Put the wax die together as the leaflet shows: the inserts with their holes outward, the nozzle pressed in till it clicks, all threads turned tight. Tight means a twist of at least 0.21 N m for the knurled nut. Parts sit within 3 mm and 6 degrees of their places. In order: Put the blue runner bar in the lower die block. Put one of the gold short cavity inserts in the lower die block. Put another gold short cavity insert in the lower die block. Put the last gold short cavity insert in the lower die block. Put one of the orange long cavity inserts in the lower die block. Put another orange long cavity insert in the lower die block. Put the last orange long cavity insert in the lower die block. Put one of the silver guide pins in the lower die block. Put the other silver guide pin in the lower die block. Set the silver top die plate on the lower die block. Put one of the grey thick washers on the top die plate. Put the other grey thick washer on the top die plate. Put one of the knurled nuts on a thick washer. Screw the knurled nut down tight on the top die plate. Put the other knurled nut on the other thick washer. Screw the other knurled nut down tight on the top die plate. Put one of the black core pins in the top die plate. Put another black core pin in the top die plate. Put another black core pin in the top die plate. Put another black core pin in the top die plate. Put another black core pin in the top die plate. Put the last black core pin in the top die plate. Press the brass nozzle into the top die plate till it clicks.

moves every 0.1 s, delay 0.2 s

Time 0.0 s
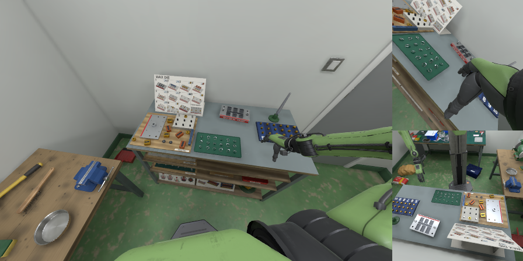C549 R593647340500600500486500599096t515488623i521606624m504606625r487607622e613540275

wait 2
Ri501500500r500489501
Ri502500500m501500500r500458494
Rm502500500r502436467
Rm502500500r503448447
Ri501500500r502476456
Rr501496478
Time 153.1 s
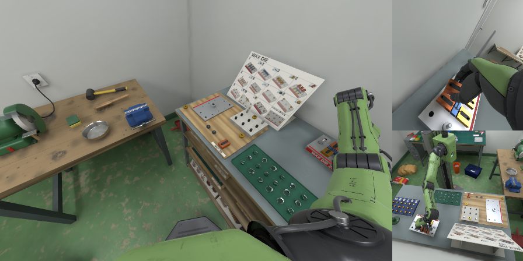C549 R667613329519598505562492422029t515525625i523569625m506569625r490543556e603577283

R504500490502509503500t500519495m500491497
R502499493501506502500
R500499496
R500499498500501500500
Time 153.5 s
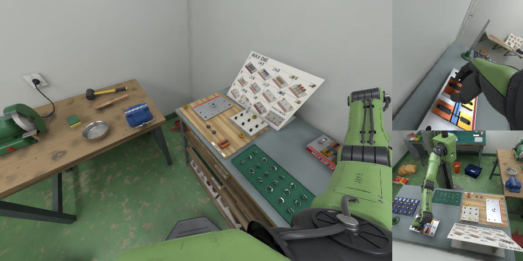C549 R669614324514599506549498413029t515525624i523569625m506569625r490543556e603574285

hold
hold
R500506499500501500500
R502515497500501501500
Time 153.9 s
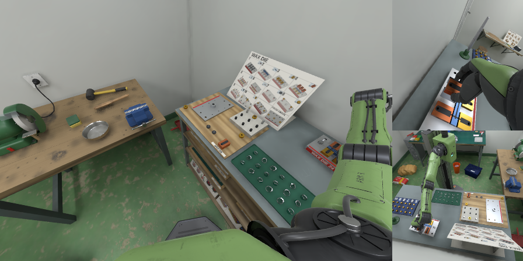C549 R670614323514599506547498412029t514525624i523569625m506569625r490543556e603574285

R502522497500501501500
R501522498501501501500
R500518499
R500510499
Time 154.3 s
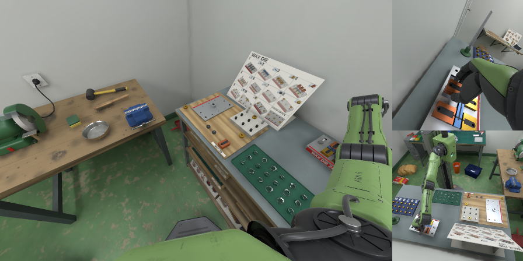C549 R670622322513599506546499411029t514525624i523569625m506569625r490543556e602575286

R499504499
hold
hold
Rt502519494
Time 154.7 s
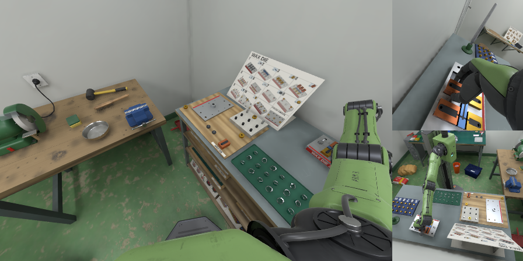C549 R670626322513599506546500411029t514525624i523569625m506569625r490543556e601575287

hold
hold
hold
R500497499
hold
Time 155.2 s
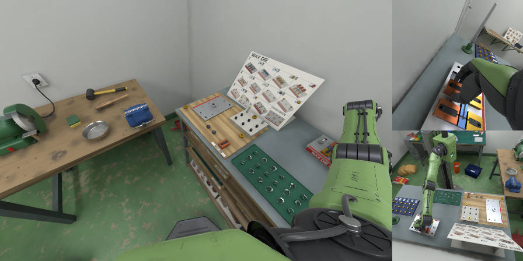C549 R670626322513599506546500411029t515525624i523569625m506569625r490543556e602575287

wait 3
R499499500
hold
R498501500
R498503499
R499504499500500499500
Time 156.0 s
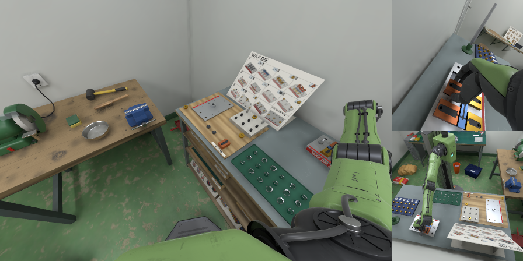C549 R671626322513599506546500411029t515525624i523569625m506569625r490543556e602575287

R499504499
R499504500
R499504500
hold
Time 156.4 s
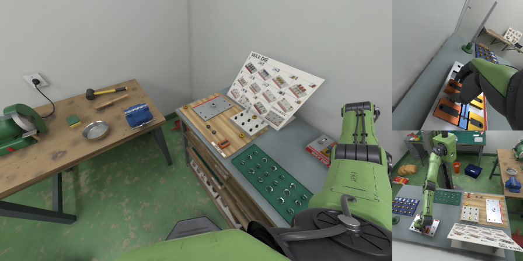C549 R670628322513599506546499411029t515525624i523569625m506569625r490543556e601576287

R499502500
hold
hold
hold
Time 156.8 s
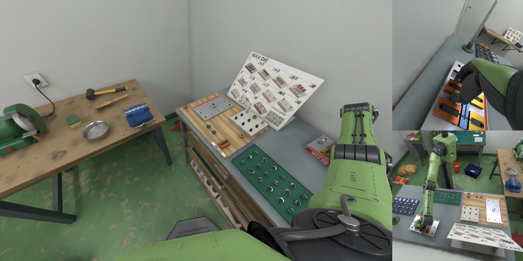C549 R670628322514599506546499411029t515525624i523569625m506569625r490543556e601576287

R500499500
hold
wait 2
R500499500500500500500
hold
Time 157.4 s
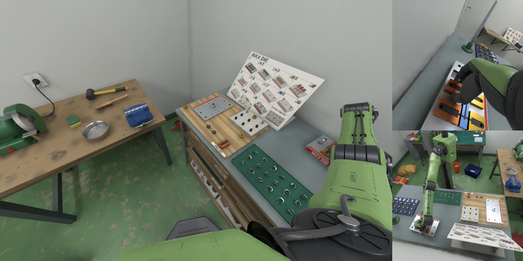C549 R670628322513599506546499411029t515525624i523569625m506569625r490543556e601576287

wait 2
Rt502514497i499493498m500493498
Rt500504499i500498499m500498499
Rt500499500i500501500m500501500
Rt500498500i500503500m500503500
Rt500497500i500504500m500504500
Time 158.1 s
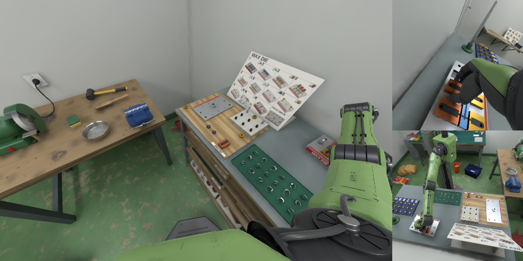C549 R670628322513599506546499411031t515523624i524569625m506569625r490543556e601576287

R499500500t500497500i500504500
Ri500502500m500502500
Rm500501500r500498504
Rt500498500m500501500
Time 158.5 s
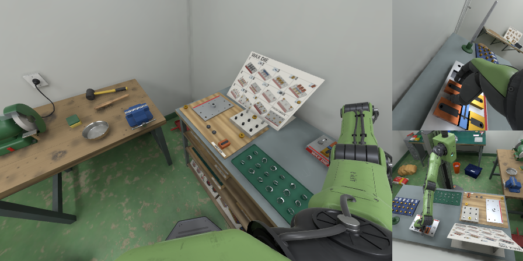C549 R670628322513599506546499411037t515521624i524574625m506573625r490543556e601576287

Rr500499503
hold
Rt500497500
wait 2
R500499500t500497500
R500492501
R500484502
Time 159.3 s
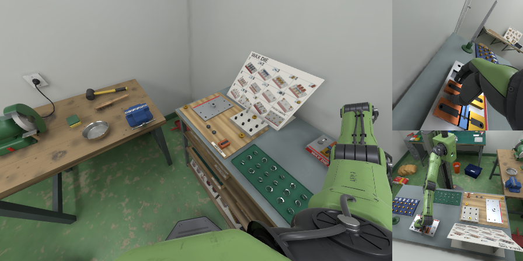C549 R670628322513599506546499411038t515520624i523574625m506574625r490541560e601576287

R498476504498496498500r500500501
R496472505496492496500t500501500r500499503
R493477507494488494500r500499504
R490484509493485494500r500499504
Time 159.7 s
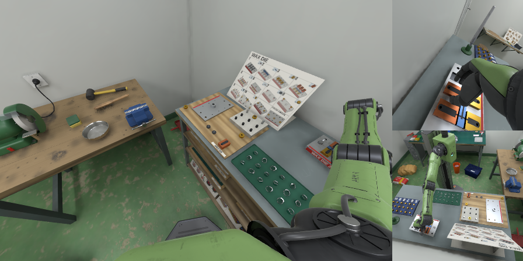C549 R670621323515599505549497413041t515518624i523574625m506574625r490541560e603577285

R485491510493483494500r500500503
R482493510493482494500r500500502
R479495509493482494500
R477496508493482494500r500500501
